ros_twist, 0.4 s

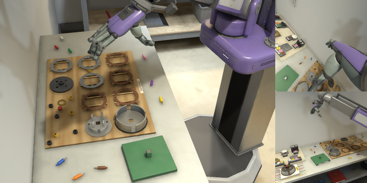R 687 288 1316, 0 0 -100, 100 0 0, 93, tips 15 -37 105, 21 130 99, 4 132 103, -13 132 100, -32 124 77. Base. Camera 977 973 1847, -32 -67 -67, -90 43 0

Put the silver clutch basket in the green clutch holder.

twist: {linear: {x: -0.005, y: -0.012, z: -0.023}, angular: {x: 0.00, y: 0.00, z: -0.04}}
gripper: {position: 0.093}
thumb: {thumb_x: -0.001, thumb_y: 0.004, thumb_z: 0.004}
index: {index_x: 0.000, index_y: -0.002, index_z: 0.003}
middle: {middle_x: 0.000, middle_y: -0.003, middle_z: 0.003}
ring: {ring_x: 0.000, ring_y: -0.005, ring_z: 0.002}
little: {little_x: 0.002, little_y: -0.002, little_z: 0.003}
cmd_vel: {linear: {x: 0.000, y: 0.000}, angular: {z: 0.000}}
